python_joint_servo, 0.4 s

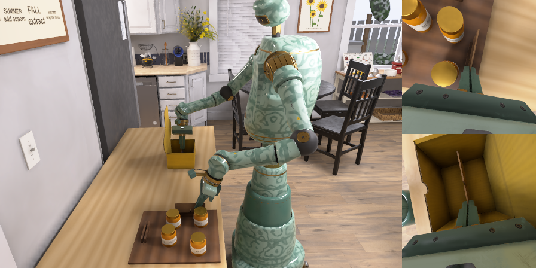R joints 40 9 -46 57 82 -83 -45, 484 -40 918, -2 47 -88, 100 6 1, 2. L joints -20 49 1 100 58 -60 -150, 346 472 919, 43 2 -90, 8 -100 1, 2. Torso joints 515. Base. Camera 238 1350 1597, 9 -91 -39, -100 -9 -3
right.servo_j([0.694, 0.158, -0.802, 0.997, 1.439, -1.450, -0.789])
right.gripper.move(0.002)
left.servo_j([-0.350, 0.862, 0.019, 1.741, 1.013, -1.040, -2.620])
left.gripper.move(0.002)
torso.move(0.515)
base.move(0.000, 0.000, 0.000)

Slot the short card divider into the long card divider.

right.servo_j([0.694, 0.158, -0.801, 0.995, 1.439, -1.449, -0.790])
right.gripper.move(0.000)
left.servo_j([-0.439, 0.965, 0.130, 1.904, 1.109, -1.153, -2.496])
left.gripper.move(0.000)
